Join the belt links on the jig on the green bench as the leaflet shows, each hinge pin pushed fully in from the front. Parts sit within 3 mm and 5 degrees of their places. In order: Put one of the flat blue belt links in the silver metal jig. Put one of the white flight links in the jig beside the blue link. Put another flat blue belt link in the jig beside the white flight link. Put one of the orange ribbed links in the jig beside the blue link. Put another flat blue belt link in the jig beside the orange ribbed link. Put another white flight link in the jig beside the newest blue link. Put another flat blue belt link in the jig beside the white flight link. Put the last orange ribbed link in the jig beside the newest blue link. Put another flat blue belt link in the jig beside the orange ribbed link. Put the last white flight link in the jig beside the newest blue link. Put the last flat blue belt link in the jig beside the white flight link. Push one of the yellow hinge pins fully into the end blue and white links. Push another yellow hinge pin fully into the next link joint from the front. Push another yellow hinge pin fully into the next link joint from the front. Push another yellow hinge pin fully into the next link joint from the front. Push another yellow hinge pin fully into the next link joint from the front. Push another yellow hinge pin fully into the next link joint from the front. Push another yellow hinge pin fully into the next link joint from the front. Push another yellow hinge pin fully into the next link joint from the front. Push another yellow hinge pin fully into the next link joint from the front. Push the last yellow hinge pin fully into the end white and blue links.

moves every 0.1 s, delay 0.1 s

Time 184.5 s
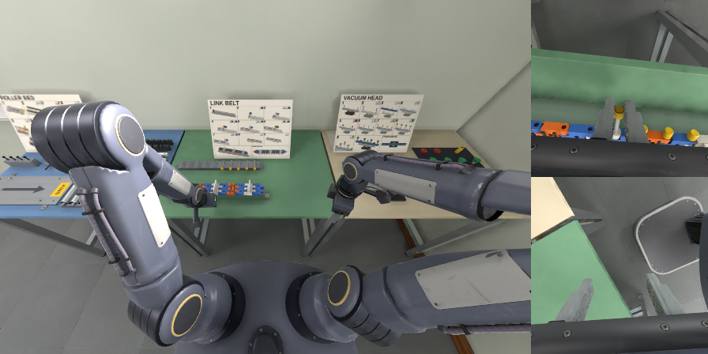C553 R557640319500600500462500407067e581536260 L439672343500594533400500499012e440543299 E500553

L500499505
L500499505
L500500505
L500500505
L500499505
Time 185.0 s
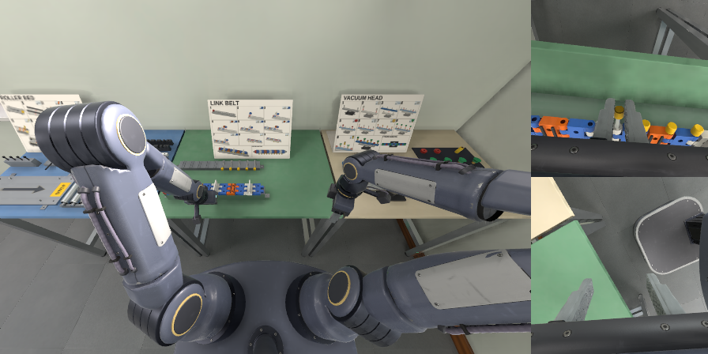C553 R557640319500600500462500407067e581536260 L439672346500594533400500499012e440544300 E500553

L500499504
L500500505
L499500505
L499499505
L500499504
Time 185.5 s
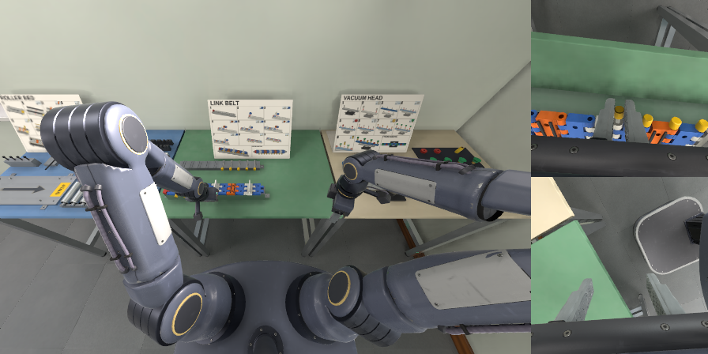C553 R557640319500600500462500407067e581536260 L439673349500594533400500499012e439544301 E500553

L500499505
L500499505
L500499505
L500500504
L500499503501500500500
